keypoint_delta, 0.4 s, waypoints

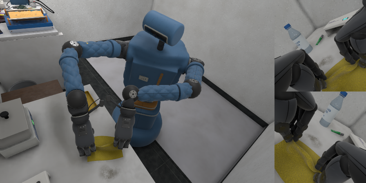R -88 635 275, 10 99 -1, 28 -4 -96, 5, tips 17 35 124, 24 57 125, 6 56 124, -13 57 121. L 17 606 285, -7 99 -15, 0 15 99, 0, tips 17 -38 123, 24 -51 125, 6 -48 123, -13 -48 121. Camera 1504, 12 70 70, 99 -17 0

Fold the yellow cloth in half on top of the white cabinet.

R500508501500499496498500505t500505500i499492499m500493501r500493500 L500500500t505465482i498524488m500507496r500500500
